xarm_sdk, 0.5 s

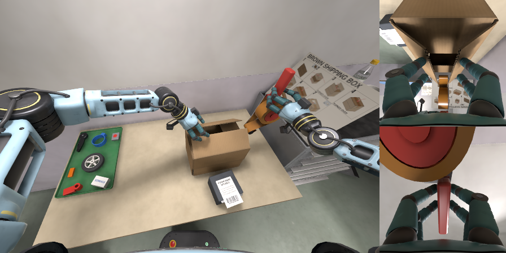R 568 -330 405, 98 20 0, -20 98 4, 15, tips 18 -14 130, 19 17 131, -19 17 131, -19 -14 131. L 508 -50 264, 10 -56 -82, 98 19 -1, 61, tips 19 39 131, 19 -38 131, -19 -38 131, -19 38 131. Base. Head 0 50. Camera 132 -3 730, 65 0 -76, 0 -100 0
right.set_servo_cartesian([568.0, -329.6, 404.7, 89.9, 87.7, 101.7])
right.set_gripper_position(112)
right.move_thumb(18.3, -13.5, 130.4)
right.move_index(18.6, 17.5, 130.7)
right.move_middle(-18.6, 16.9, 130.8)
right.move_ring(-18.6, -14.2, 130.6)
left.set_servo_cartesian([508.1, -49.6, 264.4, -179.3, 34.7, 101.6])
left.set_gripper_position(460)
left.move_thumb(18.5, 38.6, 130.8)
left.move_index(18.6, -38.1, 131.0)
left.move_middle(-18.6, -37.8, 131.0)
left.move_ring(-18.6, 37.8, 131.3)
base.move(0.0, 0.0, 0.0)
head.move(0.0, 49.6)

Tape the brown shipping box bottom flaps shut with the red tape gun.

right.set_servo_cartesian([562.9, -311.2, 343.8, 90.9, 82.7, 102.7])
right.set_gripper_position(0)
right.move_thumb(18.2, 14.4, 114.4)
right.move_index(18.6, -25.4, 101.0)
right.move_middle(-18.6, -25.6, 100.6)
right.move_ring(-18.6, 26.0, 101.8)
left.set_servo_cartesian([510.4, -59.0, 210.9, -180.0, 34.9, 101.8])
left.set_gripper_position(454)
left.move_thumb(18.5, 38.4, 130.8)
left.move_index(18.6, -37.7, 131.0)
left.move_middle(-18.6, -38.4, 131.0)
left.move_ring(-18.6, 38.5, 131.1)
